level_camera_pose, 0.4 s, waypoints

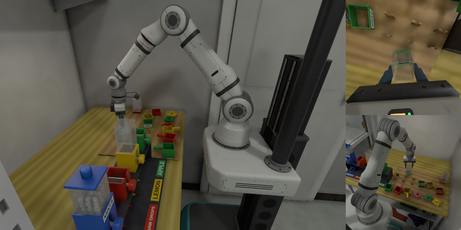R -252 447 813, 1 100 0, 27 0 -96, 52. Base. Camera 549, 1 43 90, 100 -2 0
R437612453501600500527500404052 B500500500

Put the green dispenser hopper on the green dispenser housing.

R437608453501600500527500404047
